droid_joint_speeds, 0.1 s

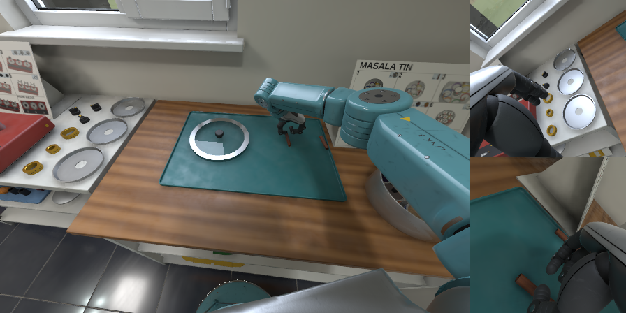R joints 92 21 -101 51 62 -101 132, 612 -327 27, -1 -6 -100, -19 -98 6, 9, tips 18 30 107, 18 64 108, 6 43 74. L joints 35 105 18 112 106 -89 26, 387 415 398, 0 0 -100, -100 0 0, 96, tips 15 12 123, 21 -106 124, 4 -106 125. Torso joints 245. Base. Head -11 50. Camera 169 -15 494, 62 -13 -77, -20 -98 0

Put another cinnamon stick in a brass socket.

[-0.19, -0.36, 0.01, -0.78, -0.07, 0.29, -0.30, 0.91, 0.000, 0.000, 0.000, 0.000, 0.000, 0.000, 0.000, 0.000, 0.000, 0.00, 0.00, 0.00, 0.00, 0.00, 0.00, 0.00, 0.00, 0.000, 0.000, 0.000, 0.000, 0.000, 0.000, 0.000, 0.000, 0.000, 0.000, 0.000, 0.000, 0.00, 0.00, 0.00]
